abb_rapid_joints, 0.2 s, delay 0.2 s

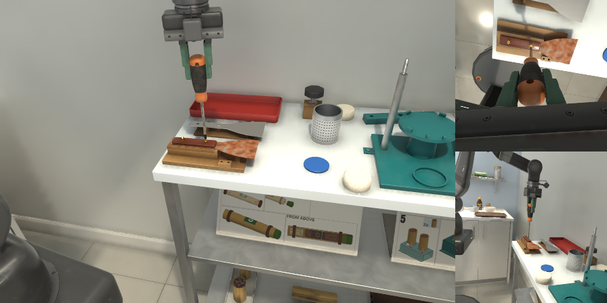R joints 6 27 82 0 71 -31, 527 -118 223, 0 0 -100, 42 -91 0, 31. Torso joints 489. Base. Camera -61 -446 492, 74 34 -58, 39 -92 -5
MoveAbsJ [6.4,27.4,82.1,0.0,70.5,-31.2], vmax, fine, tool0;
g_MoveTo 30.9;
Set_torso [488.7];
Set_base [0.0,0.0,0.0];

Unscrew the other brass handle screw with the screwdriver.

MoveAbsJ [6.0,27.4,82.0,0.0,70.7,22.8], vmax, fine, tool0;
g_MoveTo 0.0;
Set_base [-0.2,0.0,0.0];
